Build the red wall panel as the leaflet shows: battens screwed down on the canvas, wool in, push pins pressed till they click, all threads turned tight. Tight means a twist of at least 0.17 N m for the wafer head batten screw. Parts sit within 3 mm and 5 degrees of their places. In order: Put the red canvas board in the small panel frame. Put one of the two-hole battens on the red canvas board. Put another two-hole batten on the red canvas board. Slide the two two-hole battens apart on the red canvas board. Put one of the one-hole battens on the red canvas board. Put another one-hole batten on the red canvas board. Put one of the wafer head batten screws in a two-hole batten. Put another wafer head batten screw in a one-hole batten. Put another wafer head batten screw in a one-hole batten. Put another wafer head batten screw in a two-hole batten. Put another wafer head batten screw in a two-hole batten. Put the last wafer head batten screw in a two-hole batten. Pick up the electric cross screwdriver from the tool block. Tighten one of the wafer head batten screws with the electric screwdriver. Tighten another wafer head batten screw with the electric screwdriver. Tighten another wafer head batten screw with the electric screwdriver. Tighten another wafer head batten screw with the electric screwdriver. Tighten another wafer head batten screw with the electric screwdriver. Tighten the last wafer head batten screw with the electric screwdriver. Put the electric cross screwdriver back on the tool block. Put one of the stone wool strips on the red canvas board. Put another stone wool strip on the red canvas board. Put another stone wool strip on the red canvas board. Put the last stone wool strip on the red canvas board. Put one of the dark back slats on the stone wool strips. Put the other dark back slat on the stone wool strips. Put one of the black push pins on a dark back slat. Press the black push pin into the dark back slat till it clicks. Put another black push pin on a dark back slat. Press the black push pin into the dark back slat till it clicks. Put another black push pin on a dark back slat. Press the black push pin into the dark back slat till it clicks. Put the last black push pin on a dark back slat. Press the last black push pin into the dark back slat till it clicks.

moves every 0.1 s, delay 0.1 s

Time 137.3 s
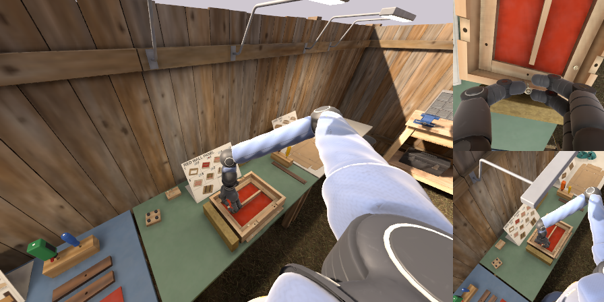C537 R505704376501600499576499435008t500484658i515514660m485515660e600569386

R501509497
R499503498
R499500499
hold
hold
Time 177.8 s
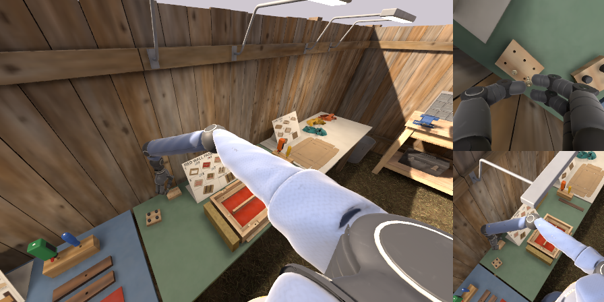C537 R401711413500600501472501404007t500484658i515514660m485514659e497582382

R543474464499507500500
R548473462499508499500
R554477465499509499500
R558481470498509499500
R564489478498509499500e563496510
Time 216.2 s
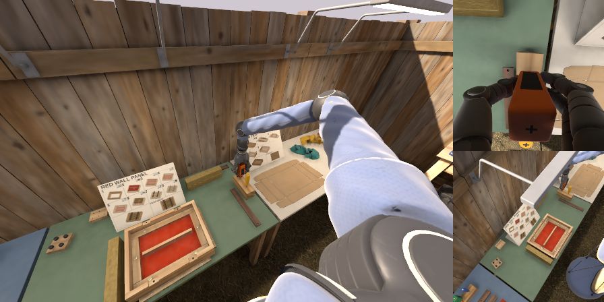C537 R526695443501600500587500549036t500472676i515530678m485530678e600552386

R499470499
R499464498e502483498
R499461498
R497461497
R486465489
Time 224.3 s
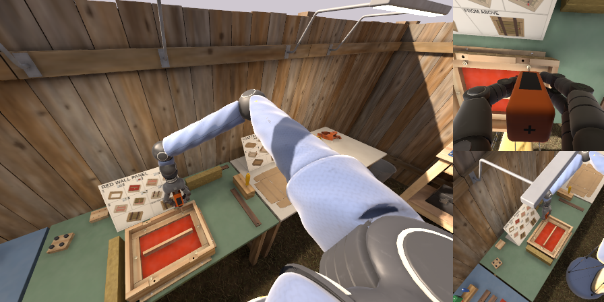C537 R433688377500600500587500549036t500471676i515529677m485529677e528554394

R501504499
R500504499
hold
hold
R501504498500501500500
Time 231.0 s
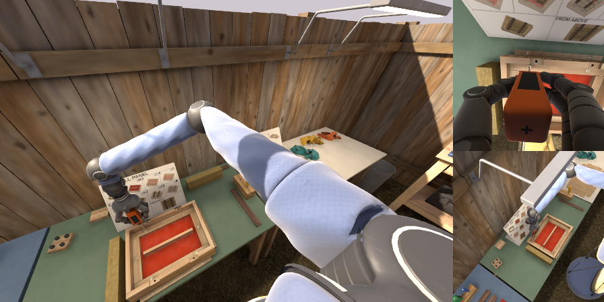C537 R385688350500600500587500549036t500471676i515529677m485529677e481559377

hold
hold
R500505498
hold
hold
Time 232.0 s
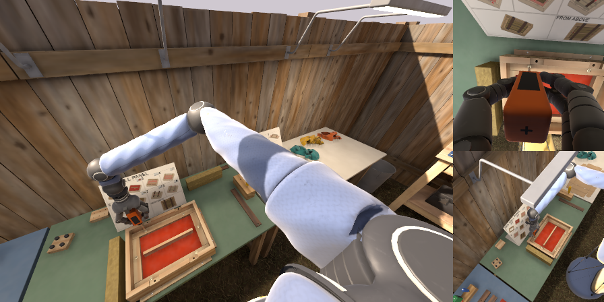C537 R385689350500600500587500549036t500471676i515529677m485529677e481560377

R500505498
hold
R501505498
hold
hold
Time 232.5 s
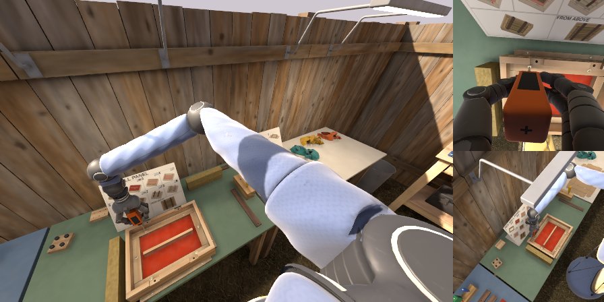C537 R385689350500600500587500549036t500471676i515528677m485529677e480560377

hold
hold
hold
R501504499500500500500
R501503499500498500500
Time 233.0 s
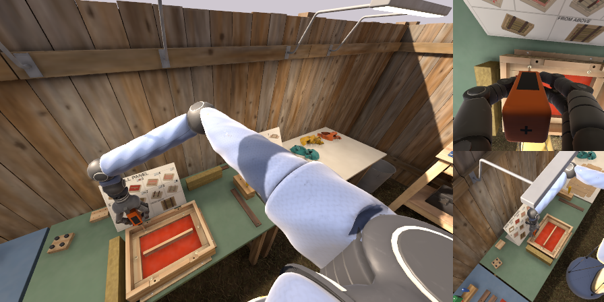C537 R385689350500600500586500551036t500471676i515528677m485529677e481560377

R501502499500497500500
R501501498500497500500
R501499498
R500495498
R500489499
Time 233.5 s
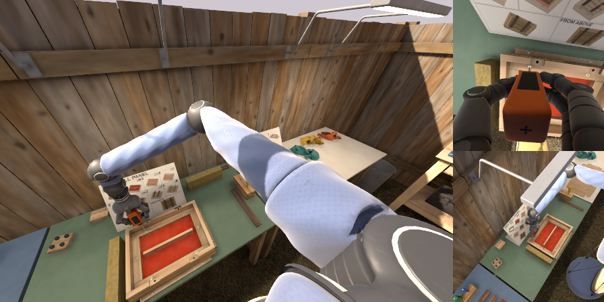C537 R385689350499600500583500555036t500471676i515529677m485529677e481559377

R500484497
R501482487
R502483475500501499500
R503486463500502499500
R504489454500503500500e491496495
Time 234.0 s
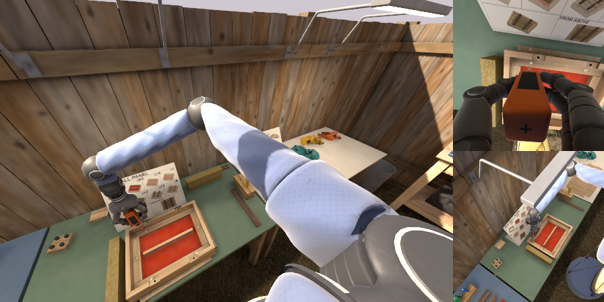C537 R386681341500600500584500554036t500471676i515529677m485529677e480555376

R505495451500503500500
R505498455500503499500
R504502462
R503502468499502500500
R502502477
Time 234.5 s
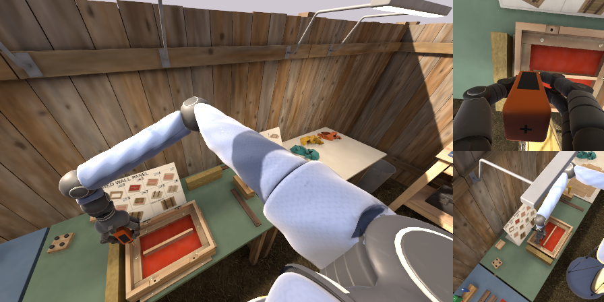C537 R389681321500600500586500551036t500471676i515529677m485529677e475556373

R502501483500501500500
R501500488
R501499491
hold
R500499498
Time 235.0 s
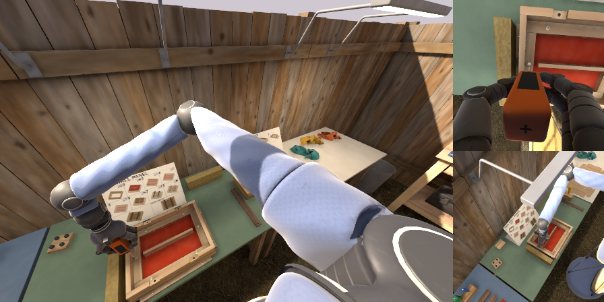C537 R390682315500600500587500549036t500471676i515529677m485529677e473557372

hold
hold
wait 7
Rt500527490i500480494
hold
hold
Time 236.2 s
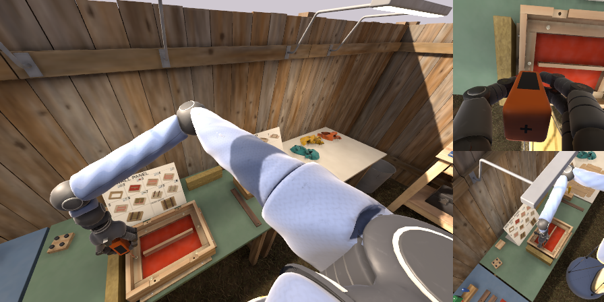C537 R390682315500600500587500549036t500471676i515529677m485529677e473558371

R500500500
R499501501
R498502502
R497502501
R497503501
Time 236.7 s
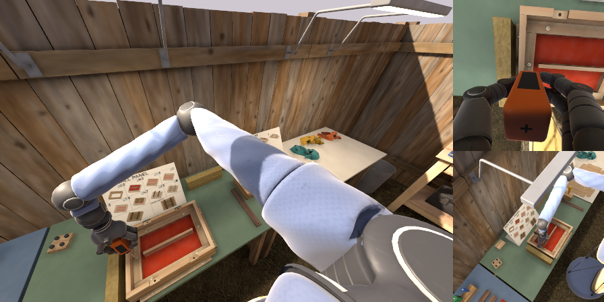C537 R389683316500600500587500549036t500471676i515529677m485529677e473558371

R497503501
R498503501
R499502500
R500502499
R500503499
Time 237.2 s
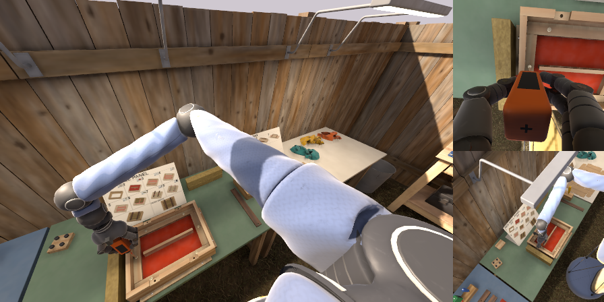C537 R388686317500600500587500549036t500471676i515529677m485529677e472560371

R500503499
R500503499
R500505499
R500506499
R500506499m500479494
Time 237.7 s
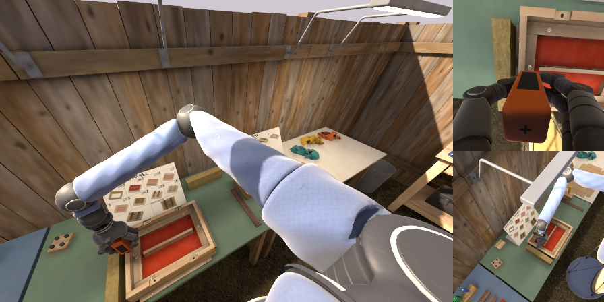C537 R388687317500600500587500549036t500471676i515529677m485529677e472561371

R500506499
R500506499
R500506499t500528488m500480494
hold
hold
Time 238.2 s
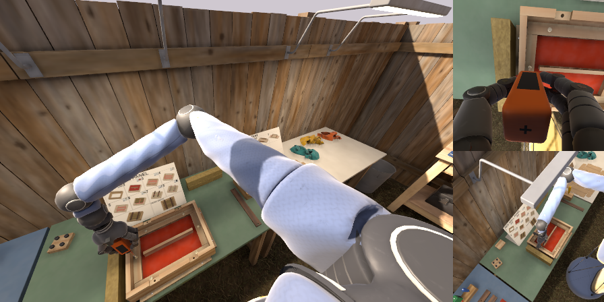C537 R388687317500600500587500549035t500471676i515529677m485529677e471561371

R501506498
R500506498
R500506499
R500506499
R501506498
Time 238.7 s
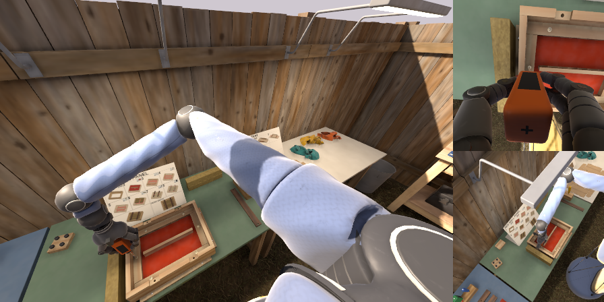C537 R388687317500600500587500549035t500471676i515529677m485529677e471561371

R501506498
R500506499
R500506499
hold
R500506498
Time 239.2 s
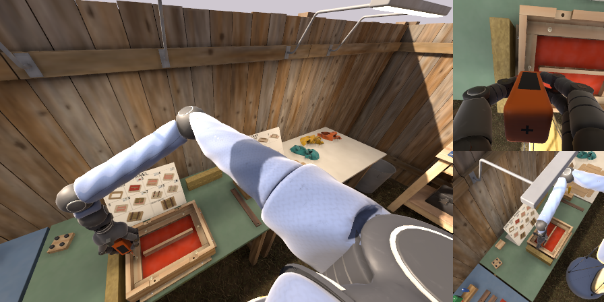C537 R388688317500600500587500549035t500471676i515529677m485529677e471562371

hold
hold
R501505498
R501505498
R500505499
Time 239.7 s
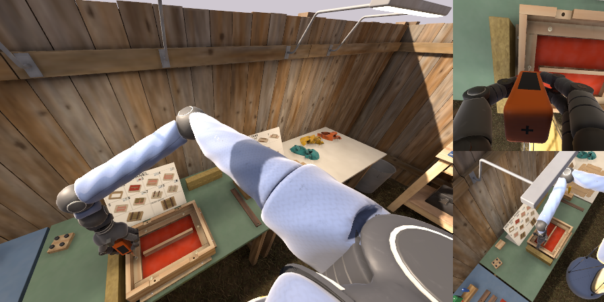C537 R388689317500600500587500549035t500471676i515529677m485529677e471562371

R500505499
R500505498
Rt500527490m500477494
R501505497500502500500
hold
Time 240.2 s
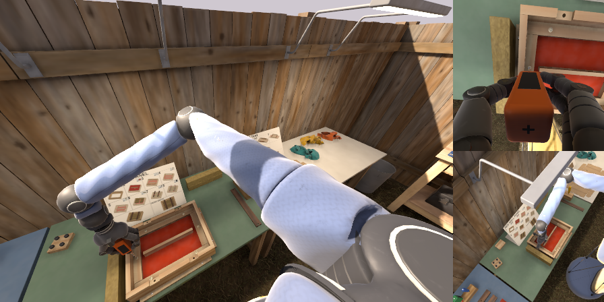C537 R388689317500600500586499551035t500472676i515529677m485530677e471562371

hold
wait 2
R500505498500500500500
R500504498500498500500
R500504498500497501500
R500503498500497501500
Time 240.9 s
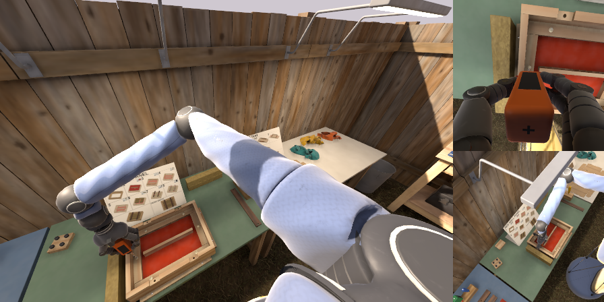C537 R388689317500600500585499553035t500472676i515529677m485530677e471561371

R500500498500498500500
R500496498
R500491498
R501485497
R508481492
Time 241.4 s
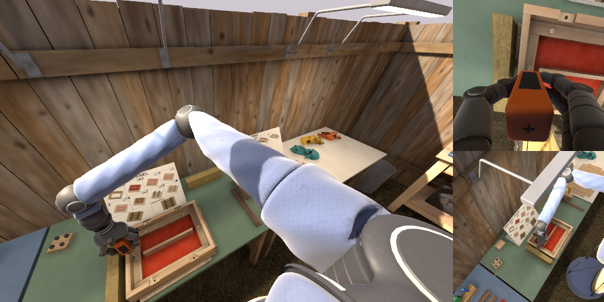C537 R389687316500600500583500555036t500472676i515530677m485530678e472559371

R518484484500501500500
R528487476500502500500
R534489471500503500500e508486505
R536494469499503500500e502479500
R534498471500503499500e501485501
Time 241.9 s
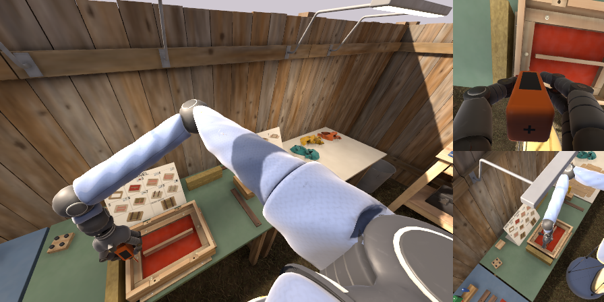C537 R401680306499600501585500553036t500472676i515530677m485530678e475552373

R529501475500503499500e502499501
R523503479e501506503
R518504484499501499500
R512500489
R508502492500501499500
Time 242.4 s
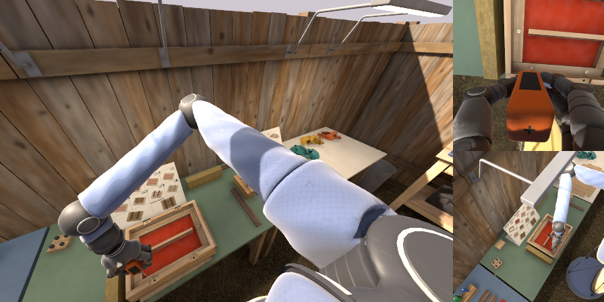C537 R415682296499600500587500550036t500472676i515530677m485530678e475554373

R505499494
hold
hold
hold
R500499499
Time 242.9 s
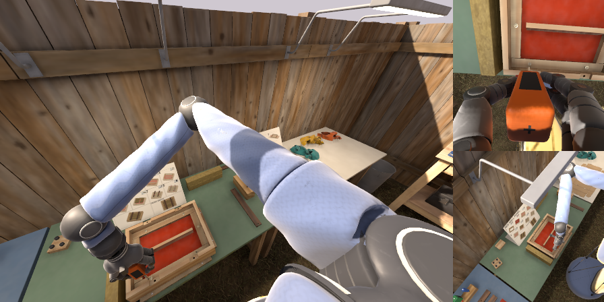C537 R416682295500600500587500549036t500472676i515530677m485530678e475554373

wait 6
R499499499
R499501501
R499502502
R499503503
R499503502
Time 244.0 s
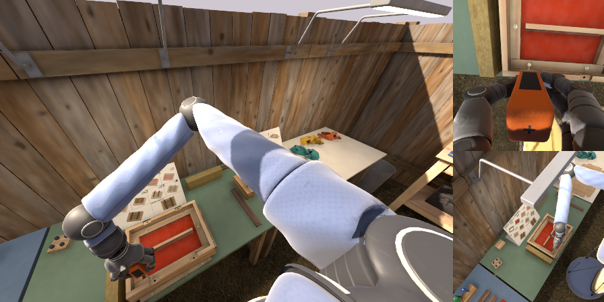C537 R416684296500600500587500549036t500472676i515530677m485530678e475555373

R499503500
R499502499
R499502499
R500502499
R500503498
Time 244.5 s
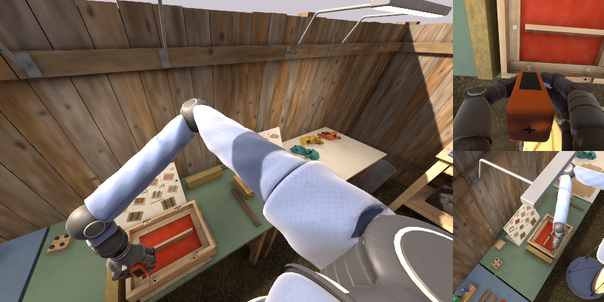C537 R416686296500600500587500549036t500472676i515530677m485530678e475556374

R499502498
R499503499t500526490i500478493m500477492
R500504499
R500504499
R500504499
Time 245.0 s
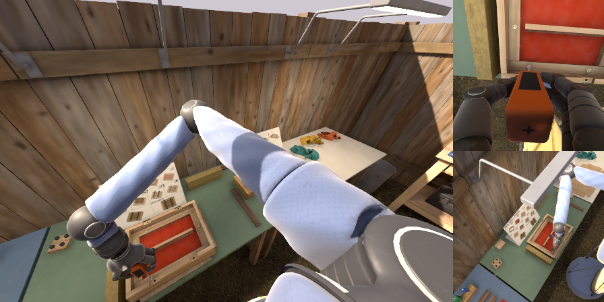C537 R415687296500600500587500549035t500471676i515529677m485529677e475557374

R500504499
R500505499
hold
hold
hold
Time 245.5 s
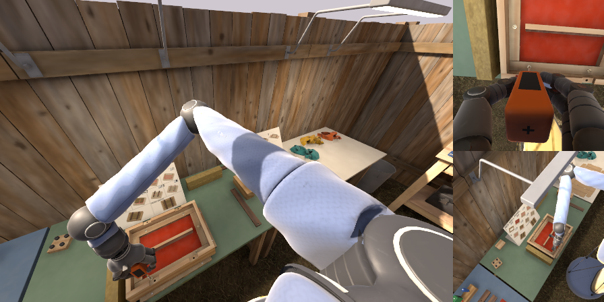C537 R415687297500600500587500549035t500471676i515529677m485529677e475557374

R500505499
hold
hold
R500504498
R500504498
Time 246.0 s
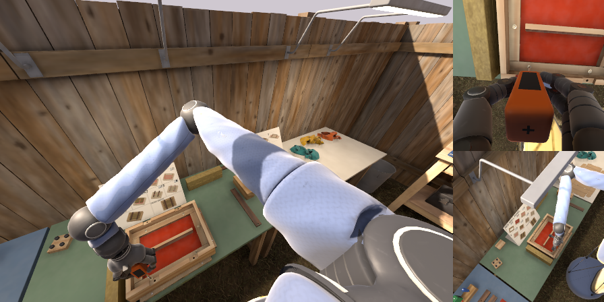C537 R415688297500600500587500549035t500471676i515529677m485529677e475558374

R500504499
R500504499
R501504499
R501504499
R500504499
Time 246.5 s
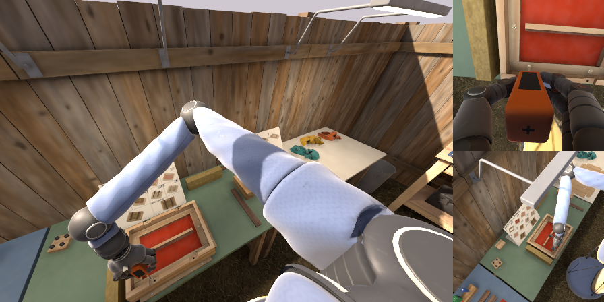C537 R415688297500600500587500549035t500471676i515529677m485529677e475558374

R500504498
R500505498
hold
hold
hold
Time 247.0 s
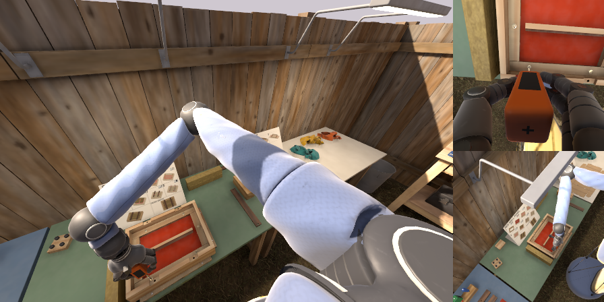C537 R415689296500600500587500549035t500471676i515529677m485529677e475559373

R500504499
R500504499
hold
hold
hold
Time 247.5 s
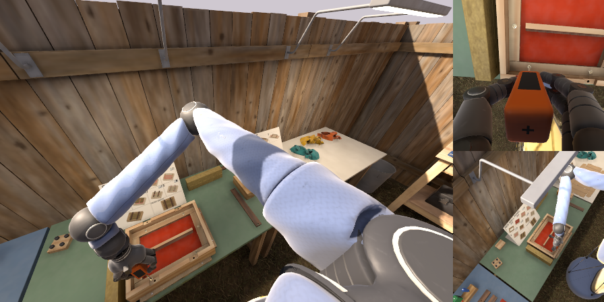C537 R415689297500600500587500550036t500471676i515529677m485530677e475559373

hold
hold
hold
R501505498
hold
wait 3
